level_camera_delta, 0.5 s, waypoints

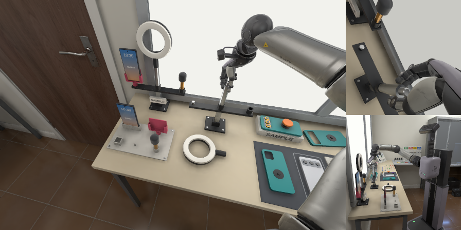R 190 347 444, 3 94 -34, -8 34 94, 24, tips 13 21 104, 20 57 105, 5 57 105, -8 34 55. Base. Head -10 48. Camera 1361, 0 74 67, 100 0 0

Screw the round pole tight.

R500500500500485500501t499501500i500500500m500500500r500500501 B500500500 E501500
